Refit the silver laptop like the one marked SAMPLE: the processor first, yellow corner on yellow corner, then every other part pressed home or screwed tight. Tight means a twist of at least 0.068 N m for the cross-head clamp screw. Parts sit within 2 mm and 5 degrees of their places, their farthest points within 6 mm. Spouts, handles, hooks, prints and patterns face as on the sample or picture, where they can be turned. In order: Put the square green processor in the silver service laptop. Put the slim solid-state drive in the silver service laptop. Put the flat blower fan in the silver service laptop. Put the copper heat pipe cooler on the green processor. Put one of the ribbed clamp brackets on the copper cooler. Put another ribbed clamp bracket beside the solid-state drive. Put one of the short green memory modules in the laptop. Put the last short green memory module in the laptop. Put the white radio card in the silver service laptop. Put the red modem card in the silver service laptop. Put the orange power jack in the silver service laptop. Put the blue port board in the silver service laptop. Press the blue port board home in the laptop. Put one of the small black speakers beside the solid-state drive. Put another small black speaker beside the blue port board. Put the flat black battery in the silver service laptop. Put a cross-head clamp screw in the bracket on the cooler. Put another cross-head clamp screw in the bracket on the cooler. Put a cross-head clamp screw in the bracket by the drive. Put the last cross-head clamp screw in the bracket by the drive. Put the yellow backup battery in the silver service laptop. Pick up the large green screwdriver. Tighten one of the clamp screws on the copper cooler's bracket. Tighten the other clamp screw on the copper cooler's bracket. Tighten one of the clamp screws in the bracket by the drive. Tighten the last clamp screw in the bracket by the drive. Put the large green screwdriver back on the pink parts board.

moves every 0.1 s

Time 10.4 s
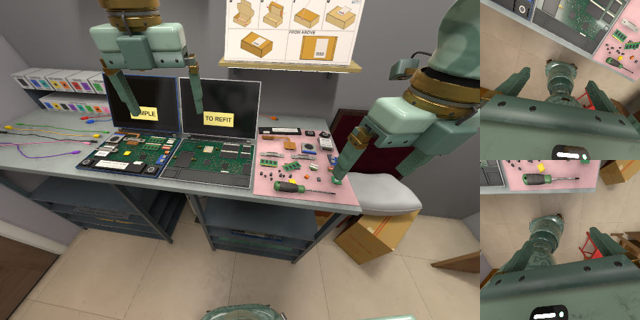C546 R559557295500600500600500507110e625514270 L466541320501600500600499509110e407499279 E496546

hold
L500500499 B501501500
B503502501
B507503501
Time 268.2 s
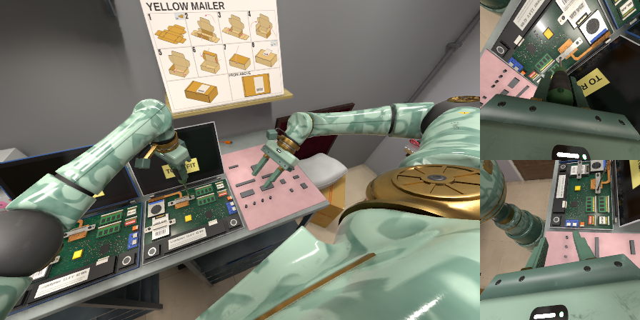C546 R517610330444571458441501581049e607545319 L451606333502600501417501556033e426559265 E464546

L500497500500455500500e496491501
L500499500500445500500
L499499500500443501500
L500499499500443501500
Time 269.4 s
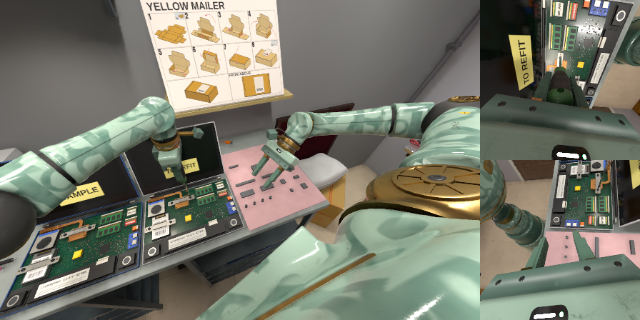C546 R517610330444571458441501581049e607545319 L451605333499600500534501406033e424548266 E464546

L500499500500443500500
L500499499500442500500
L500499499500443500500e501488501
L500499499499443500500
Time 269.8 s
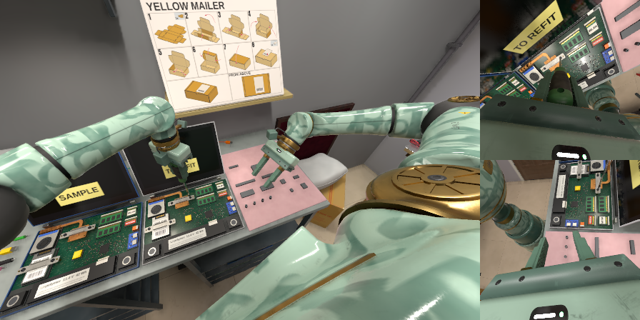C546 R517610330444571458441501581049e607545319 L451605333500600499594500465033e425544266 E464546

L500499499499442500500
L500499500500443500500
L500499500500443500500
L501499499500443501500e502488500
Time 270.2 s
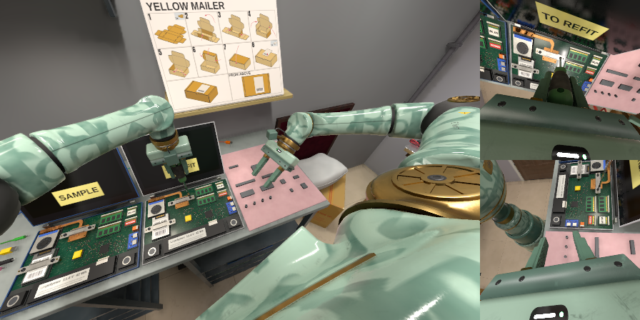C546 R517610330444571458441501581049e607545319 L451605333501600498587500550033e425540267 E464546

L501500499500447501500
L500503499500467500500
L500506499500492499500
L499504500500522500500
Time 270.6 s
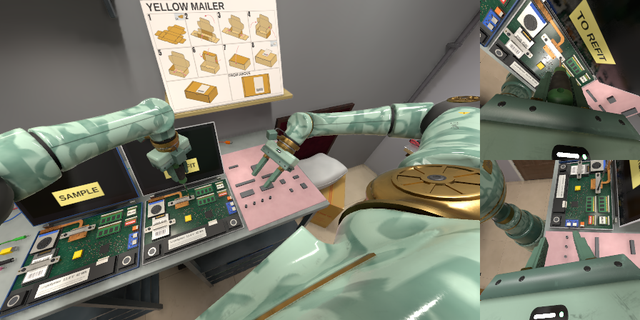C546 R517610330443571458441501581049e607545319 L451607333502600499552500585033e426538267 E464546

L500501500500546500500
L500501499501556500500
L499501499501558499500e497508500
L499501500500558499500
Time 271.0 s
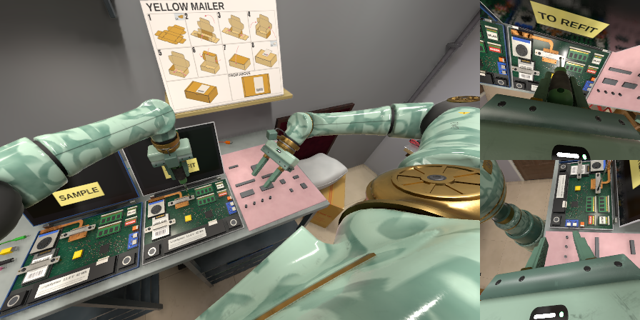C546 R517610330443571458441501581049e607545319 L451607333501600499597500525033e425542267 E464546

L500501500500558500500
L500501500500558500500
L500501500500558500500
L500501500501559500500
